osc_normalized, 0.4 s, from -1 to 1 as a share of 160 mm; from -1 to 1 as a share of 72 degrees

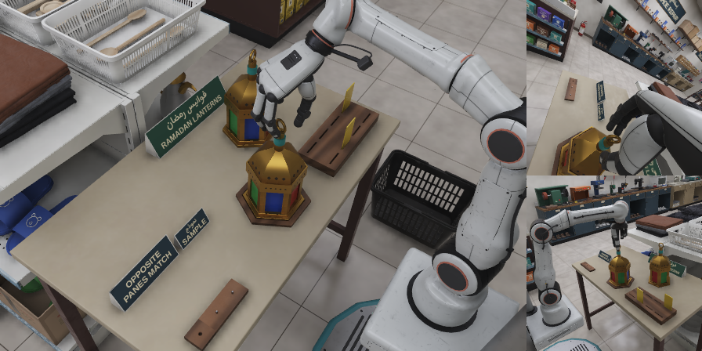R 550 5 286, 0 0 -100, 51 86 0, 42, tips 21 25 176, 33 88 178, 8 88 178, -14 57 94, -30 56 85. Base. Camera 155 743 1059, 34 -57 -75, -83 -56 5

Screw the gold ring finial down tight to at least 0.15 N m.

[0.003, 0.001, -0.001, 0.000, 0.000, 0.000, 0.54, 0.001, 0.070, 0.000, 0.000, -0.013, 0.000, 0.002, 0.002, 0.000, -0.006, 0.000, 0.003, 0.005, 0.000, -0.001, 0.000, 0.000, 0.000]
